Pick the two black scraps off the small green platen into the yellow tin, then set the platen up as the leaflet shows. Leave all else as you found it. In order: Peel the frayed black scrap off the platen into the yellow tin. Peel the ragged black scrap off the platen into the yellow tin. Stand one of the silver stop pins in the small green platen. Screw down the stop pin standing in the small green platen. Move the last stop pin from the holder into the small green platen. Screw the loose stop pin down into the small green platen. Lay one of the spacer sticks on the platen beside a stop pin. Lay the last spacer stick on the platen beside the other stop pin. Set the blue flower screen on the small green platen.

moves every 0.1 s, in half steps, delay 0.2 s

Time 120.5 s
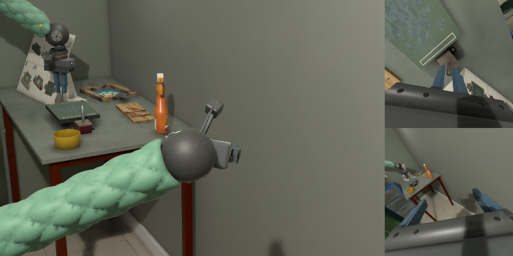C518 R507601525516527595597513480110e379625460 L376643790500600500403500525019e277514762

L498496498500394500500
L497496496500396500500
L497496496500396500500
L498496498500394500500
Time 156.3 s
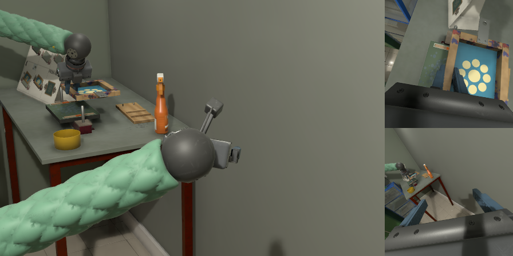C518 R507601524516527595597513480110e379625460 L387635758475583549589500545020e283552757

L450500463
L467498474
L483496487
hold
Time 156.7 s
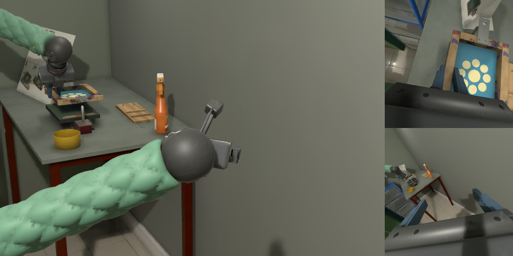C518 R507601524516527595597513480110e379625460 L377636751475583549590501544020e278543759

L498494498502500498500
hold
hold
L500500498502500498500
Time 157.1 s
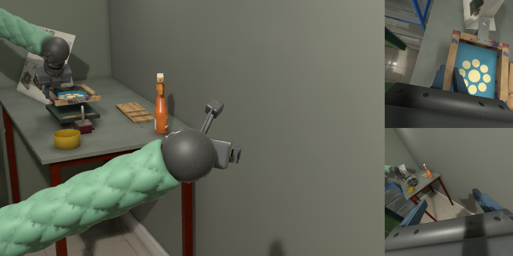C518 R507601525516527595597513480110e379625460 L376636750475583549590501544020e278542759

L500504500504500497500
L498506500
L498506498502500498500
L500506498501500496500
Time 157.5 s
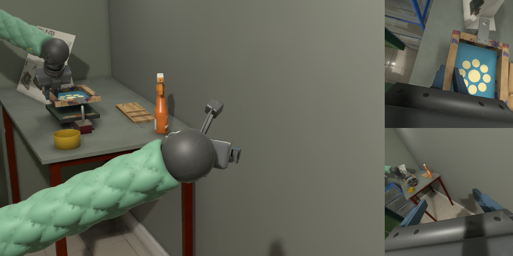C518 R507601525516527595597513480110e379625460 L376638751476583550590500544020e278543759

L500506498
L498506498
L498506498
L500506498
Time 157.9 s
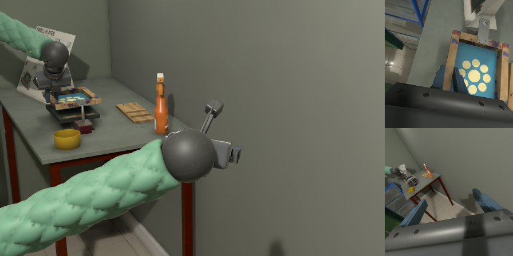C518 R507601525516527595597513480110e379625460 L376640751477583551590498544020e278544758

L500508498
L498490498502500500500
hold
L500488498502500498500
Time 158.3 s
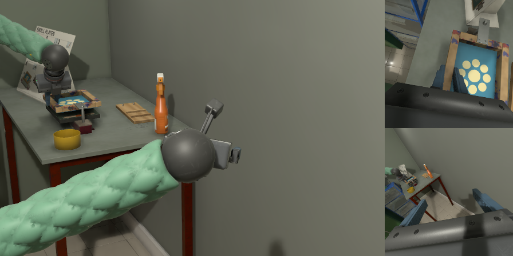C518 R507601525516527595597513480110e379625460 L376642750476583551590499544020e278546758

hold
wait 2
L498496498
L498502498
L498506498
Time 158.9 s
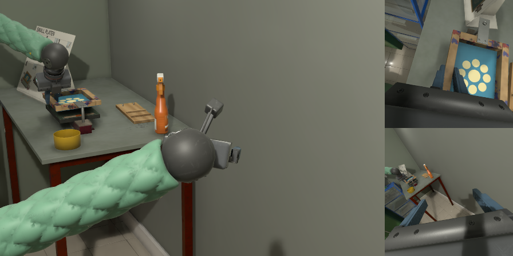C518 R507601525516527595597513480110e379625460 L376641750477583551590498544020e278545758

L498506498
L500506498
L500506498
L498506498
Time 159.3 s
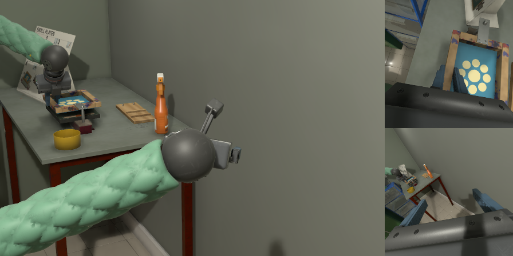C518 R507601525516527595597513480110e379625460 L376643750477583551590498544020e278547758

L498506498
L498506498
L498506498
L500504500
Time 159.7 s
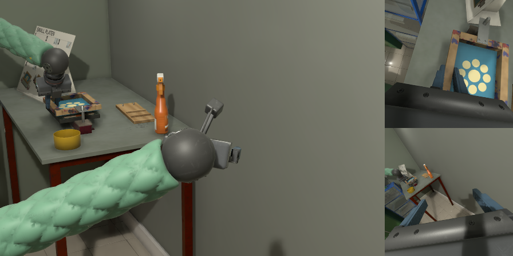C518 R507601525516527595597513480110e379625460 L376646750477583551590498544020e278549757

L498502500
L498498498
hold
hold
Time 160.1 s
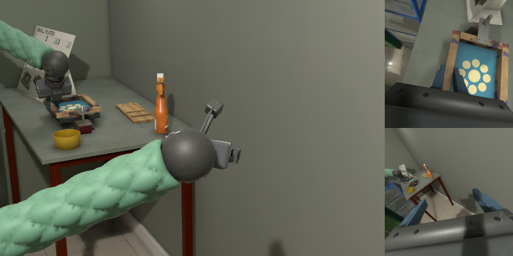C518 R507601524516527595597513480110e379625460 L376647750477583551590498544020e278550757

hold
hold
hold
hold
hold
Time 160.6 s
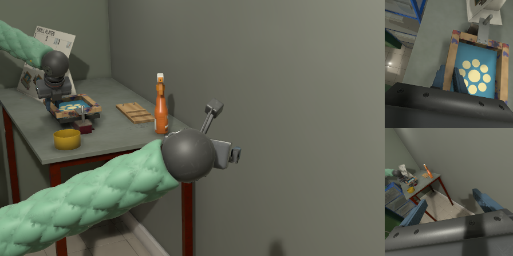C518 R507601525516527595597513480110e379625460 L376647750477583551590498544020e278550757

hold
L498500498498500500523
hold
hold
hold
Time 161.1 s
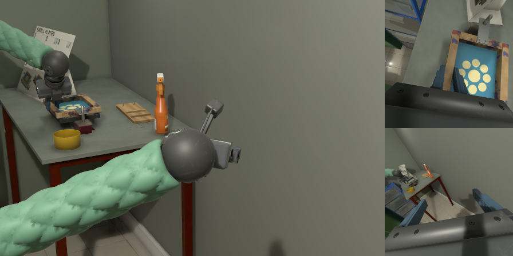C518 R507601524516527595597513480110e379625460 L376647750476583551590499544041e278551757

L498492498
L500480498
L500466498
L498442498
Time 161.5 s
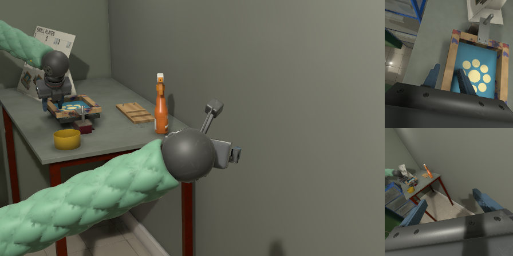C518 R507601525516527595597513480110e379625460 L376646750477583550590499544043e278549757

L495422495
L486408480
L475408464
L469418457
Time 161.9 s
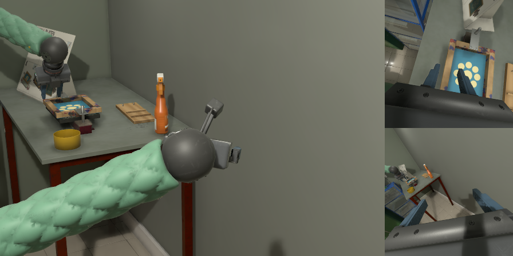C518 R507601525516527595597513480110e379625460 L375631749477583550590498544043e278536760

L470432459
L476448468
L483466477
L492484487
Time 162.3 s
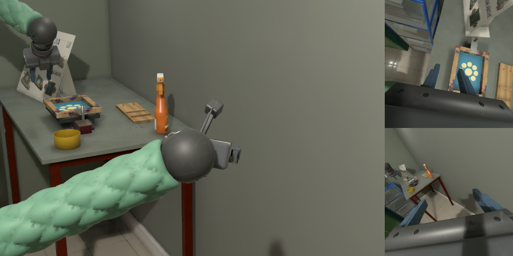C518 R507601524516527595597513480110e379625460 L369616741477583551590498544043e278518762

hold
hold
hold
hold
